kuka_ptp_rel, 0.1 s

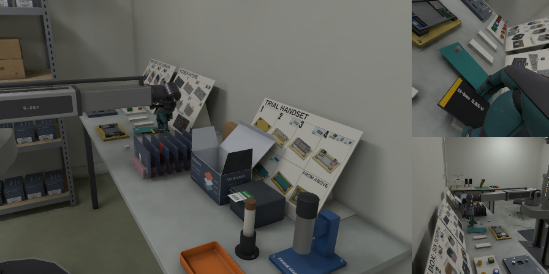R joints -22 89 249 39 -82 -88, 692 384 843, 4 5 -100, -26 96 3, 54, tips 15 12 122, 24 81 123, 6 81 123, -8 28 68, -17 31 59. Torso joints 558. Base. Camera 645 -1088 1345, 16 92 -35, 99 -16 2

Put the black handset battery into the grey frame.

PTP_REL {A1 -1.12, A2 0.24, A3 -24.8, A4 -1.20, A5 3.85, A6 5.78}
GRIP(39.5)
